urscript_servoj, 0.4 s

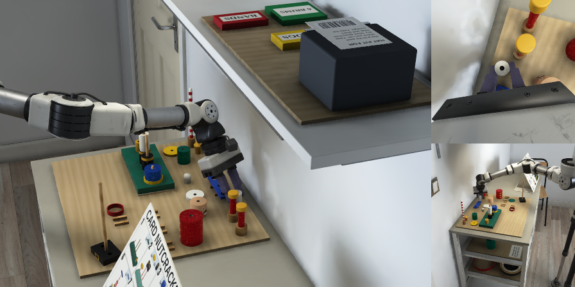R joints 48 88 -106 72 -118 74 93, 893 -237 50, 24 -44 -87, -88 -48 0, 27. Torso joints 677. Base. Camera 351 -1685 1044, 28 83 -48, 95 -32 -1
servoj([0.8380, 1.5437, -1.8497, 1.2503, -2.0513, 1.2850, 1.6294])
rq_move(192)
set_torso([0.677])
set_base([0.000, 0.000, 0.0000])

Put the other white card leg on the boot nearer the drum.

servoj([0.8500, 1.5663, -1.8379, 1.2899, -2.0406, 1.3103, 1.6419])
rq_move(197)
